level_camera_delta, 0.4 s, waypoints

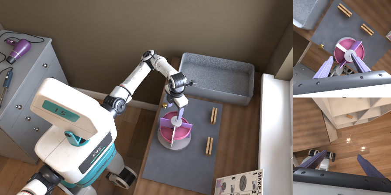R -216 1181 29, 0 100 0, -58 0 -81, 128. L 116 1197 720, 1 100 0, 50 0 -86, 76. Base. Camera 1418, -2 83 56, 100 2 0

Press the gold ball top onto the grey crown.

R500500500 L491491530501500500500
